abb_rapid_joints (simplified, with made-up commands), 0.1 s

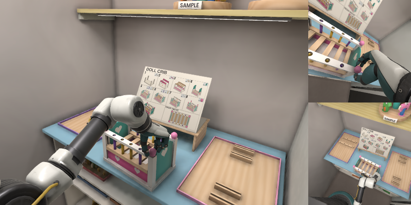R joints 14 23 96 8 -76 24, 507 -395 180, 0 -1 -100, 93 -37 0, 30, tips 15 25 124, 24 69 126, 6 70 125, -10 40 65, -22 39 59. Torso joints 440. Base. Camera 14 -633 601, 83 40 -40, 45 -89 3
MoveAbsJ [14.0,22.5,96.1,7.9,-75.8,23.5], v10, fine, tool0;
g_MoveTo 29.9;
Set_thumb [15.0,24.6,124.1];
Set_index [23.9,69.3,125.7];
Set_middle [6.1,69.7,125.0];
Set_ring [-9.8,39.7,64.8];
Set_little [-21.7,39.1,58.9];
Set_torso [440.3];
Set_base [0.0,0.0,0.0];

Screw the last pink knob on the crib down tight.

MoveAbsJ [13.5,32.0,95.4,34.7,-70.9,-3.1], v1500, fine, tool0;
g_MoveTo 30.0;
Set_thumb [15.2,24.7,124.1];
Set_index [24.2,70.0,125.7];
Set_middle [6.1,69.5,124.9];
Set_ring [-9.8,39.9,65.0];
Set_little [-20.8,39.0,59.4];
Set_base [0.0,0.1,0.0];
